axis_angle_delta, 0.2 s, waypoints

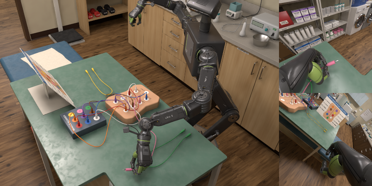R 403 -429 1109, -1 1 -100, 81 58 0, 11, tips 17 28 107, 17 66 108, 6 43 74, -10 40 66, -21 39 60. L 501 727 933, 44 13 -89, 29 -96 1, 0, tips 17 -37 106, 20 -52 107, 7 -44 65, -10 -41 58, -21 -40 52. Base. Camera 550 1476 1989, -7 -78 -62, -100 9 1

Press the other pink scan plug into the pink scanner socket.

right position: 0.0 0.0 0.0; rotation: -0.59 -0.37 0.72 0.3; thumb: 0.0 0.0 0.0; index: 0.0 0.1 0.0; middle: 0.0 0.0 0.0; little: 0.0 0.0 0.0
left position: 0.7 -0.9 5.2; rotation: -0.12 0.54 -0.83 7.0; gripper: 0.0; thumb: 0.1 -0.6 -0.3; index: 0.1 0.6 -0.3; middle: 0.0 0.0 0.0; ring: 0.0 -0.2 -0.1; little: 0.0 0.0 0.0
base: 0.0 0.0 0.0
